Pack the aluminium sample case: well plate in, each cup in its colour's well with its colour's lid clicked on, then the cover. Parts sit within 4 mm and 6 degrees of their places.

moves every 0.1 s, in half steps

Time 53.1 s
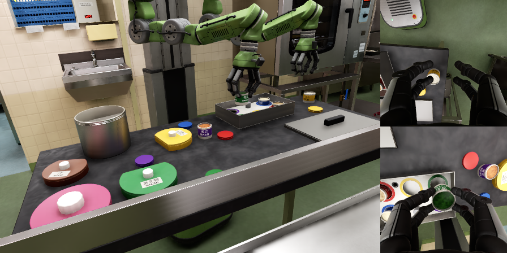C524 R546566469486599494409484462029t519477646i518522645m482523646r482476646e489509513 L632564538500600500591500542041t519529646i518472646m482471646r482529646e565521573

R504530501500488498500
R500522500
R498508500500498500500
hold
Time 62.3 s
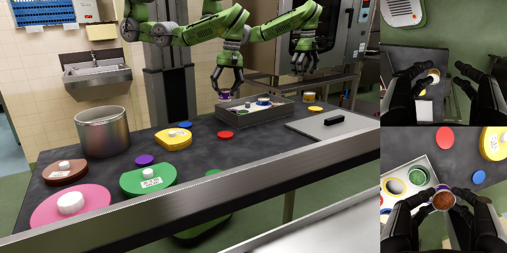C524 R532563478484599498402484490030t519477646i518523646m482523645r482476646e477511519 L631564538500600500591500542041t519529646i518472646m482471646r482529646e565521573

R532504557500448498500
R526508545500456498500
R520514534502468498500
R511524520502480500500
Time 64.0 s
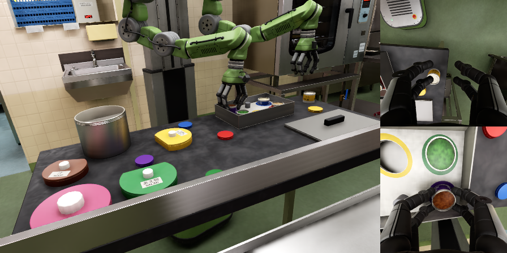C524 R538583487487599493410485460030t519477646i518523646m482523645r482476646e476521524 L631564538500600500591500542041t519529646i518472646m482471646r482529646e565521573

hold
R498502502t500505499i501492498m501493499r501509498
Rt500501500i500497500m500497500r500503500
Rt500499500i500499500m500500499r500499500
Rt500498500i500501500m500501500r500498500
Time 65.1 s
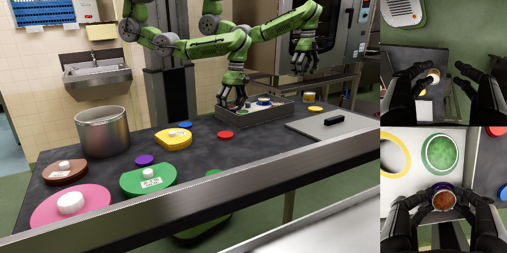C524 R538584487487599493410485460037t519473646i518526645m482527646r482473646e476522524 L631564538500600500591500542041t519529646i518472646m482471646r482529646e565521573

Rr500498500
Rt500499500i500502500
Rm500502500r500497501
hold
Ri500501501
R496486499t500497500i500505501m500505500r500494501 L497502485t500502500i500497500m500498500r500502500
R496462499t500497501i500506501m500506501r500493501e502492498 L498510457e503498492
R497430495i500504501m500503501r500496500 L496520430e518500469
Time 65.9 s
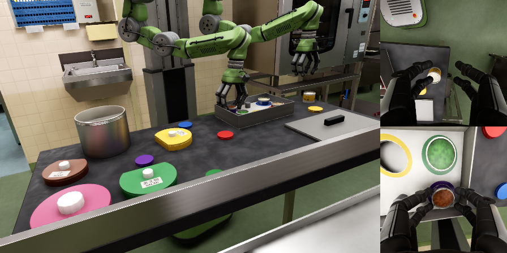C524 R538581487487599493410485460044t519471646i518530646m482531646r482469647e476521524 L631565534500600500591500542044t519530646i518470646m482470646r482530646e566521571

R492400490i500501500r500500499 L497528414e524506460
R483388470502506500500i500499500r500502500e506448487 L498532422
R470398442502510500500m500499500e509462475 L498534447
R457424415502516498500e508482465 L497528471e504508491
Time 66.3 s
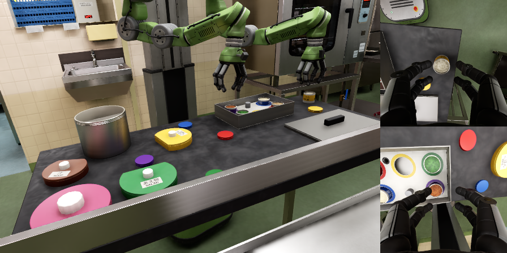C524 R535560480487599494408486463046t519470647i518531647m482531646r482469647e476512521 L631572519500600501591500541046t519531646i518469646m482469646r482531646e570522563

R446452397500518498500e506486458 L498512489e501502494
R437474387500520498500e500488453 L496502499
R431490386500522498500
R422498392500522498500
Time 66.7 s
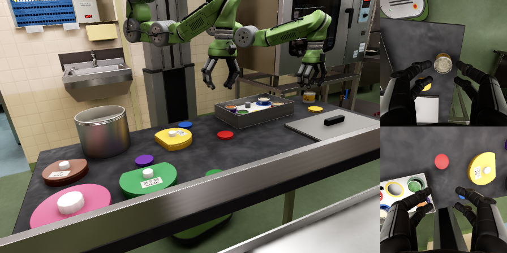C524 R522553457489599497403489477046t519470647i518531647m482531646r482469647e476510512 L631574517500600500591500542046t519531646i518469646m482469646r482531646e570523563

R413500399501524496500
R401500409499524496500
R392498421499524496500
R386498436498526498500 L498498502
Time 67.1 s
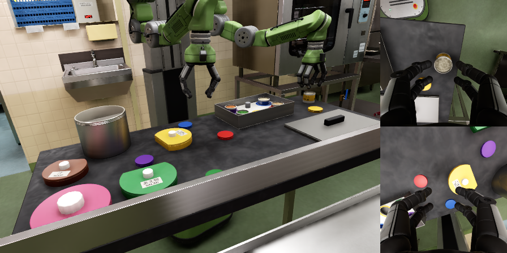C524 R502553438492600500401492494046t519470647i518531647m482531646r482469647e471510504 L631574517500600500591500542046t519531646i518469646m482469646r482531646e570523563

R379498448498526498500
R373498461498526498500
R371498472499524496500
R369500482499524496500
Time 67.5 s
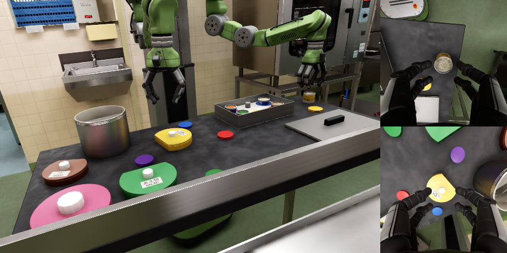C524 R476553429495600501401495513046t519470647i518531647m482531646r482469647e462510502 L631574517500600500591500542046t519531646i518469646m482469646r482531646e570523563

R367500492498524498500
R368500500498524498500
R369500507498522498500
R370498513498522498500
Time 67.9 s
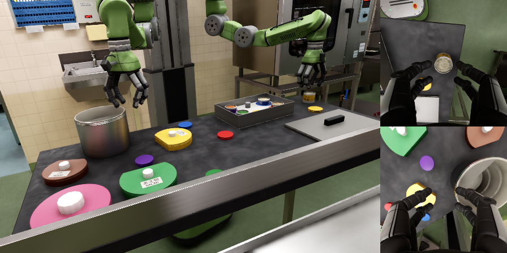C524 R448553429499600500404499530046t519470647i518531647m482531646r482469647e452511503 L631574517500600500591500542046t519531646i518469646m482469646r482531646e570523563

R373498518500522500500
R391500519500518500500
R418500518500512500500
R449500513500508500500
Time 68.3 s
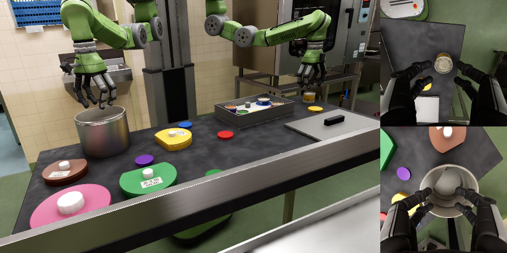C524 R425553433501600500409500542046t519470647i518531647m482531646r482469647e445510504 L631574517500600500591500542046t519531646i518469646m482469646r482531646e570523563

R479498506t500499500
hold
hold
hold
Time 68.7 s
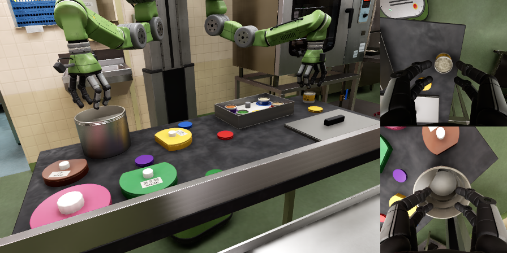C524 R422553433500600500410500543046t519469647i518531647m482531646r482469647e445510504 L631574517500600500591500542046t519531646i518469646m482469646r482531646e570523563

hold
L500518502
L500538502
L500546502
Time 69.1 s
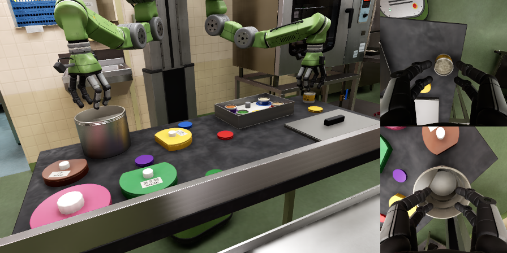C524 R422553433500600500410500543046t519469647i518531647m482531646r482469647e445510504 L631578517500600500591500542046t519531646i518469646m482469646r482531646e570524563

L500540502
L500526502
L500512502
hold
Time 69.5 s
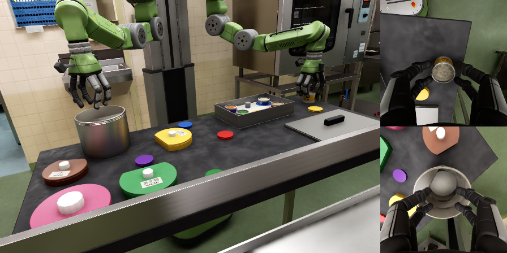C524 R422553433500600500410500543046t519469647i518531647m482531646r482469647e445510504 L631584517500600500591500542046t519531646i518469646m482469646r482531646e569526563

hold
Lt500498500i500502500m500502500r500498500
Lt500492500i500508500m500508500r500493500
Lt500489500i500511500m500511500r500489500
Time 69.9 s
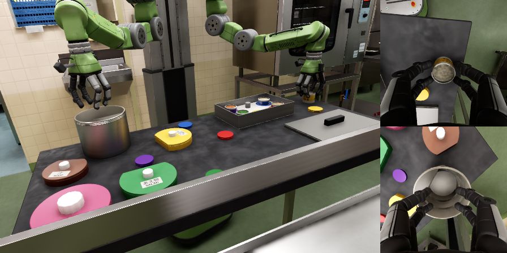C524 R422553433500600500410500543046t519469647i518531647m482531646r482469647e445510504 L631585517500600500591500542037t519526646i518473646m482473646r482527646e569526563

Lt500499500i500501500m500501500r500499500
Lt500497499i500506499m500506499r500494499
Lt500493498i500511497m500511497r500490497
hold
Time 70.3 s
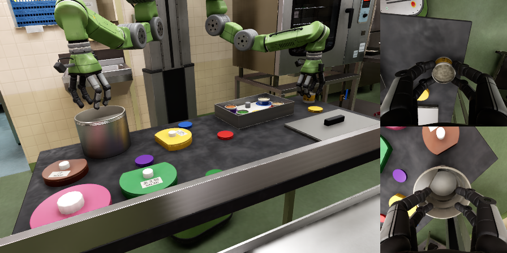C524 R422553433500600500410500543046t519469647i518531647m482531646r482469647e445510504 L631585517500600500591500542030t519523646i518477646m482477646r482523646e569526563

Lt500495499i500507498m500507498r500493498
Lr500493498
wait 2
L500476502
L498450502
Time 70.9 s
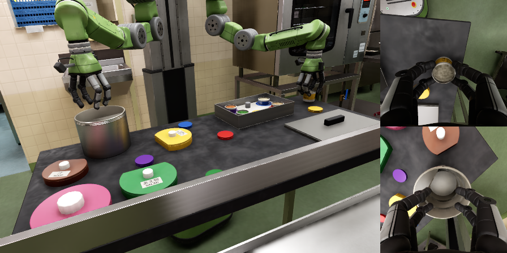C524 R422553433500600500410500543046t519469647i518531647m482531646r482469647e445510504 L631581517500600500591500542030t519523646i518477646m482477646r482523646e569526563

L487426494
L468416484
L445426470t499494498i500509497m500509497r500491497
L427446456t499493498i500510497m500510497r500489497
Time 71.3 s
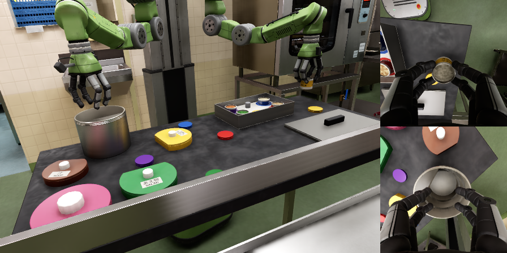C524 R422553433500600500410500543046t519469647i518531647m482531646r482469647e445510504 L623566512501600500591499542030t519523646i518477646m482477646r482523646e567520563

L414468448i500511497m500511497
L410484445r500489497
L406496444
L408498445
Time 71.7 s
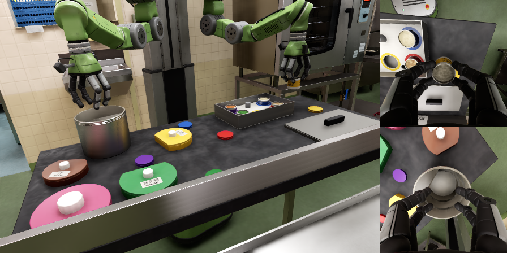C524 R422553433500600500410500543046t519469647i518531647m482531646r482469647e445510504 L604563500501600500591499542030t518523646i518477646m482477646r482523646e559517561

L408500447
L408500445
L408500445
L410500447
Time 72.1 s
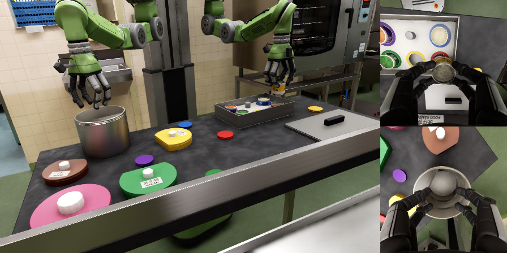C524 R422553433500600500410500543046t519469647i518531647m482531646r482469647e445510504 L584563488501600501591499542030t518523646i518477646m482477646r482523646e552516557

L414502450
L421504453
L436508462
L452512473
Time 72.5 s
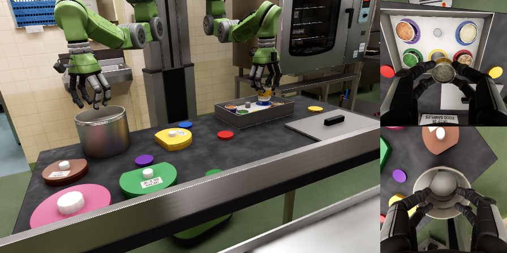C524 R422553433500600500410500543046t519469647i518531647m482531646r482469647e445510504 L568565479501600501591499542030t518523646i518477646m482477646r482523646e548515553

L472522485i500509498m500509498r500490498
L489528494t500496498i500506498m500506498r500493498
L498522502
hold
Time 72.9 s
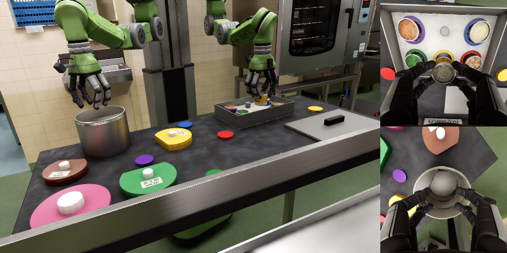C524 R422553433500600500410500543046t519469647i518531647m482531646r482469647e445510504 L565570477500600500591499542030t519523646i518477646m482477646r482523646e546517552

hold
L500498502
hold
hold
L501518504
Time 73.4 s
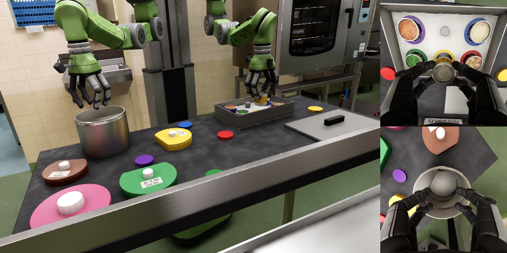C524 R422553433500600500410500543046t519469647i518531647m482531646r482469647e445510504 L565570477500600500591499542030t519523646i518477646m482477646r482523646e546517552

L501540504498500500500
L501554504
L502554502
L502544502
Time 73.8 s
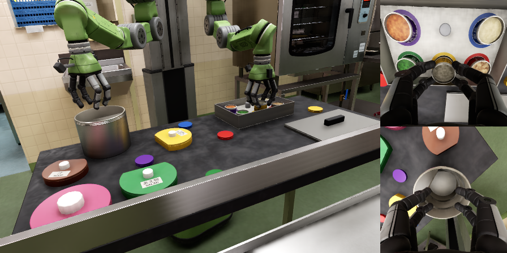C524 R422553433500600500410500543046t519469647i518531647m482531646r482469647e445510504 L565580477501600500591500541030t519523646i518477646m482477646r482523646e546521552

L500530502498500502500t500494499i500509498m500509498r500491498
L500514502t500495499i500507498m500508498r500492498
Lt500497499i500505499m500505499r500495499
Lt500499500i500502500m500502500r500498500
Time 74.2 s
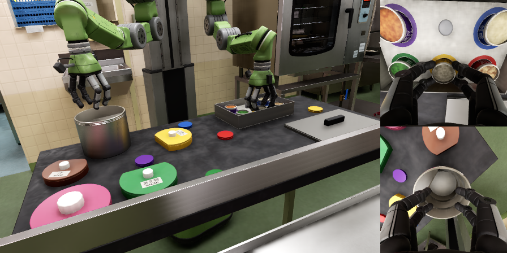C524 R422553433500600500410500543046t519469647i518531647m482531646r482469647e445510504 L565584477500600499591500541030t519523646i518477646m482477646r482523646e546523553

Lt500501500i500499500m500499500r500501500
Lt500502500i500499500m500499500r500501500
Lt500502500i500498500m500498500r500502500
Lt500503500i500498500m500498500r500502500
Lt500502500i500498500m500498500r500502500
Lt500501500
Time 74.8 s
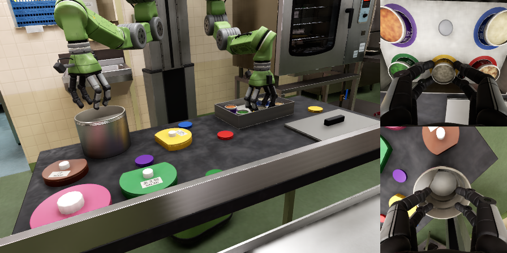C524 R422553433500600500410500543046t519469647i518531647m482531646r482469647e445510504 L565584477500600499591501541037t519527646i518473646m482474646r482526646e546523553

Lt500501500i500498500m500498500r500502500
Lt500501500m500498500r500502500
Lt500502500
hold
Li500499500m500499500
L500494502
L500476502
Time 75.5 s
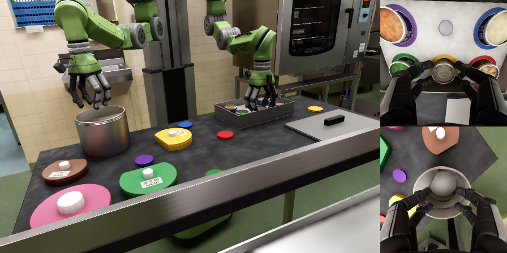C524 R422553433500600500410500543046t519469647i518531647m482531646r482469647e445510504 L565583477500600499591501541041t519529646i518471646m482471646r482528646e546523553

L505456505
L531448510
L560452515t500504500i500496500m500496500r500504500
L584466519t500506500i500494500m500494500r500507500
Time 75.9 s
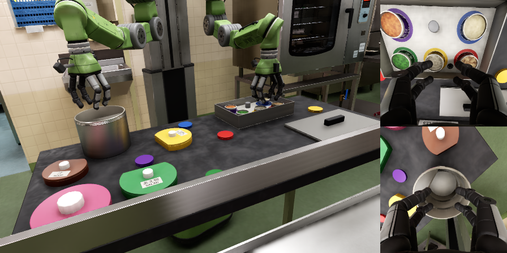C524 R422553433500600500410500543046t519469647i518531647m482531646r482469647e445510504 L574573479500600499591501541045t519531646i518470646m482470646r482530646e548519553

L598484522
L604494523
L604498523502500498500
L604498523
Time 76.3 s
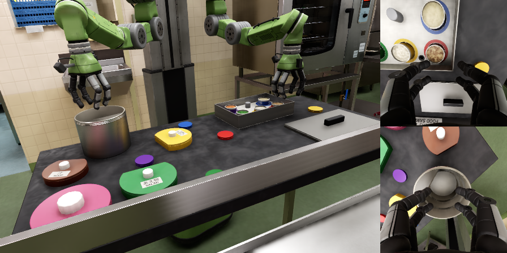C524 R422553433500600500410500543046t519469647i518531647m482531646r482469647e445510504 L596572483499600500591501541053t519535646i518466646m482466646r482535646e557517551

L602500523
L601504525
L597510524
L584518519
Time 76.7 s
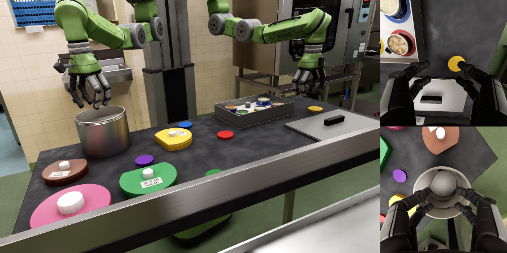C524 R422553433500600500410500543046t519469647i518531647m482531646r482469647e445510504 L617574487499600500591501541053t519535646i518466646m482466646r482535646e568515548

L566526516500498498500
L543534510
L521538506
L508526503
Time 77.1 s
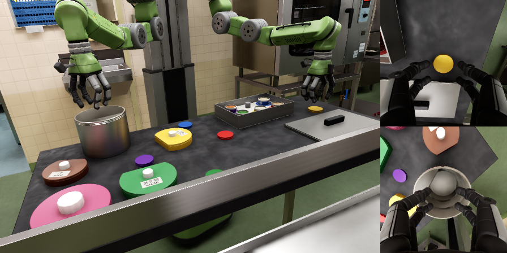C524 R422553433500600500410500543046t519469647i518531647m482531646r482469647e445510504 L625581488499600501591500542053t519535646i518466646m482466646r482535646e574515546

Le498518502
L498500502
hold
hold
hold
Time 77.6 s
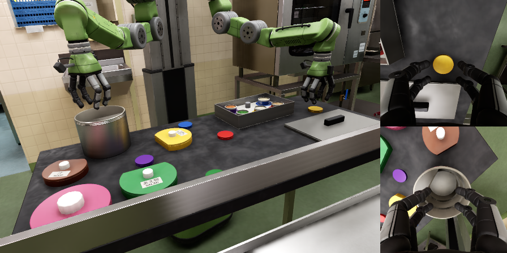C524 R422553433500600500410500543046t519469647i518531647m482531646r482469647e445510504 L625582488500600500591500542053t519535646i518466646m482466646r482535646e574517546

L500518502
L500538502
L498546502
L500540502
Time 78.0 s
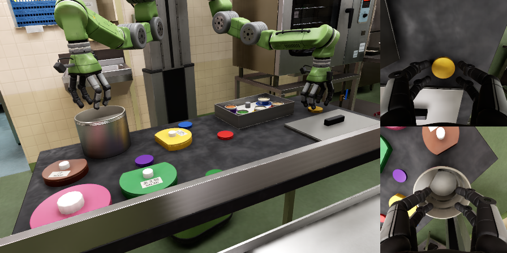C524 R422553433500600500410500543046t519469647i518531647m482531646r482469647e445510504 L625588488500600500591500542053t519535646i518466646m482466646r482535646e574519546

L500526502
L500510502
L500502502t500500501
hold
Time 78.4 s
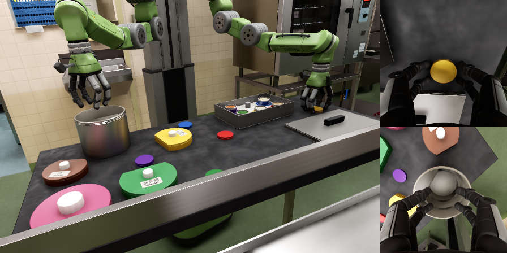C524 R422553433500600500410500543046t519469647i518531647m482531646r482469647e445510504 L625592488500600500591500542053t519535646i518466646m482466646r482535646e574520546

Li500499501
Lt500497500i500502501m500502501r500498501
Lt500492500i500508501m500508501r500492501
Lt500488500i500512500m500512500r500488500
Lt500489500i500512500m500512500r500488500
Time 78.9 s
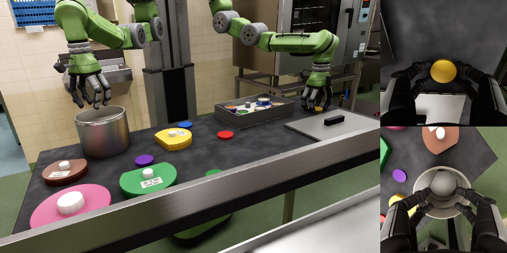C524 R422553433500600500410500543046t519469647i518531647m482531646r482469647e445510504 L625591488500600500591500542042t519528647i518470647m482471647r482529647e574519546

Lt500491497i500514496m500513496r500487496
Lt500482493i500527490m500527490r500475491
Lt499474488i500538482m500538482r500465483
Li500536484m500536484r500466484
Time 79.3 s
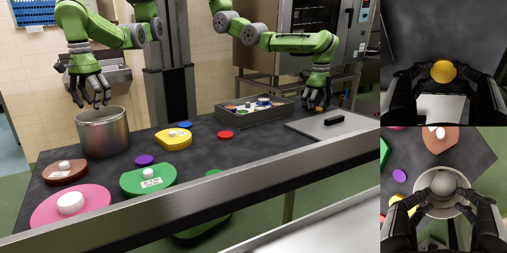C524 R422553433500600500410500543046t519469647i518531647m482531646r482469647e445510504 L625592488500600500591500542036t519525646i518473646m482474646r482526646e574520546

Lr500466485
Lt499476490
hold
L499496504
L499476504
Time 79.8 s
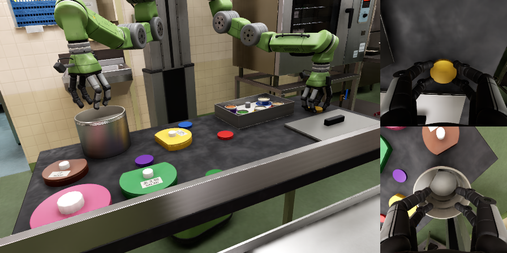C524 R422553433500600500410500543046t519469647i518531647m482531646r482469647e445510504 L625590488500600500591500542035t520525646i518473646m482474646r482525646e574519546

L498448502
L484420499e491488503
L468404496e483486503
L443412492
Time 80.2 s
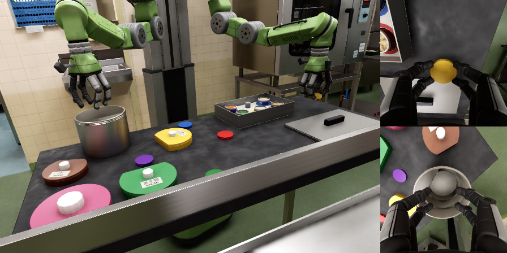C524 R422553433500600500410500543046t519469647i518531647m482531646r482469647e445510504 L621574487501600499591499542035t520525646i518473646m482474646r482525646e571518547

L417432487
L397460483
L390478478
L388492480
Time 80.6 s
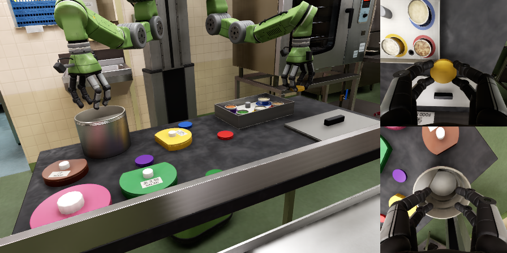C524 R422553433500600500410500543046t519469647i518531647m482531646r482469647e445510504 L599566483501600500591499542035t520525646i518473646m482474646r482525646e561516549

L386498479
L388502480
L390504480
L406506483
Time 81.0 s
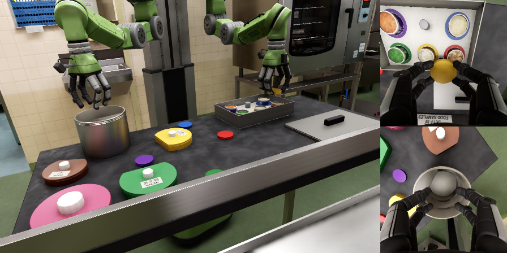C524 R422553433500600500410500543046t519469647i518531647m482531646r482469647e445510504 L576567479501600500591499542035t520525646i518473646m482474646r482525646e551517551

L425510488
L448518493
L468524496
L486516499
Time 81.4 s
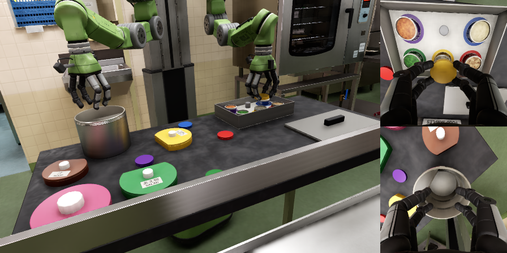C524 R422553433500600500410500543046t519469647i518531647m482531646r482469647e445510504 L566571477501600500591499542035t520525646i518473646m482474646r482525646e547518551

L496506501498502502500
hold
hold
hold
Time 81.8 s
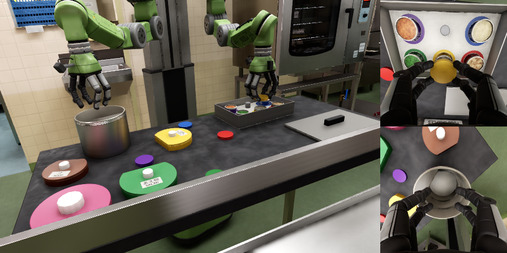C524 R422553433500600500410500543046t519469647i518531647m482531646r482469647e445510504 L565571477500600499591500541035t520525646i518473646m482474646r482525646e547519552

L502518502
L502536502
L501540504
L502534502500500500500i501535485m501535485r501467486
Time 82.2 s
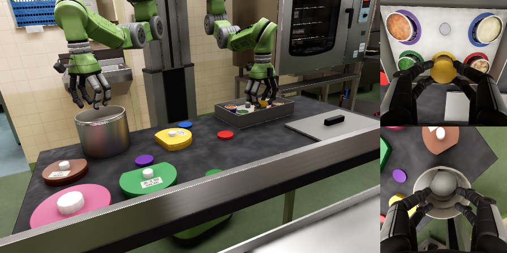C524 R422553433500600500410500543046t519469647i518531647m482531646r482469647e445510504 L566578477500600500591500542035t520525646i518473646m482474646r482525646e547521552

L501528504
L501524504
L500522502
L499526504
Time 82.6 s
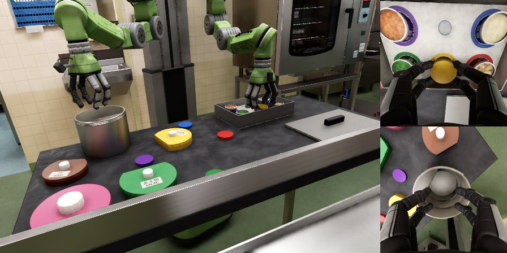C524 R422553433500600500410500543046t519469647i518531647m482531646r482469647e445510504 L566582477500600499591500542035t520525646i518474646m482474646r482525646e547523552

L499532504i501535485m501535485r501467486
L500540502
hold
L501534504
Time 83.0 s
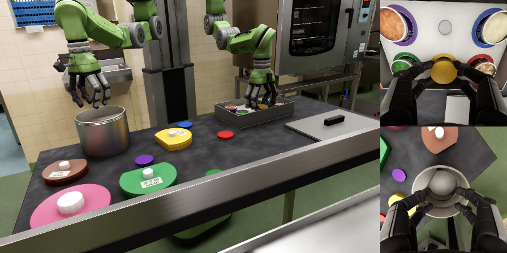C524 R422553434500600500410500543046t519469647i518531647m482531646r482469647e445510504 L566582477501600498591500541035t520525645i518474645m482474645r482526645e547523552

L501516504
L501496504t499481494i500527491m500527491r500474491
L499496504t500494498i500509498m500510498r500490498
L499500506t500501500i500500499m500501500r500501500
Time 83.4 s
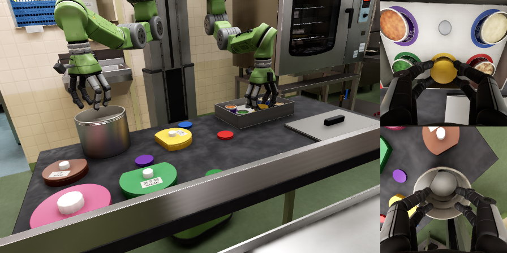C524 R422554432500600500410500543046t519469647i518531647m482531646r482469647e445510504 L566581477500600500591500541037t520526646i518473646m482474646r482527646e547522552

Lt500501500i500499500m500499500
Lt500501500i500499500m500499500r500501500
Lt500502500i500499500m500499500r500501500
Lt499506500i500495500m500495500r500505500
